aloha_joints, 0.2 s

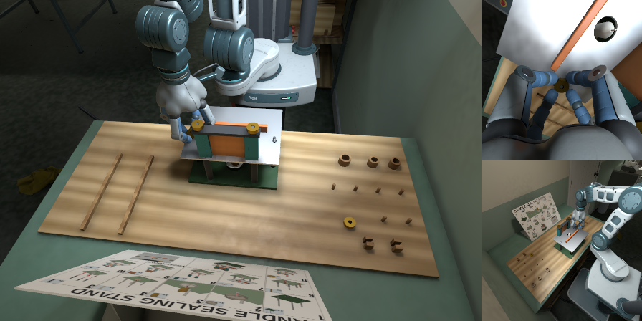R joints 27 -7 -14 130 0 64 -6, 438 -158 994, 0 0 -100, 97 -23 0, 28, tips 0 -23 156, 24 0 157, 0 24 157, -23 0 156. Torso joints 573. Base. Camera 927 31 1500, -61 -9 -78, -7 100 -6
[0.471, -0.128, -0.246, 2.267, 0.000, 1.120, -0.113, 0.17, 0.000, -0.023, 0.156, 0.024, 0.000, 0.157, 0.000, 0.024, 0.157, -0.023, 0.000, 0.156, 0.573, 0.000, 0.000, 0.000]

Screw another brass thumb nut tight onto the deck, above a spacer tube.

[0.493, -0.163, -0.244, 2.265, 0.000, 1.120, -0.225, 0.20, 0.000, -0.025, 0.157, 0.026, 0.000, 0.157, 0.000, 0.026, 0.157, -0.026, 0.000, 0.157, 0.573, 0.000, 0.000, 0.000]
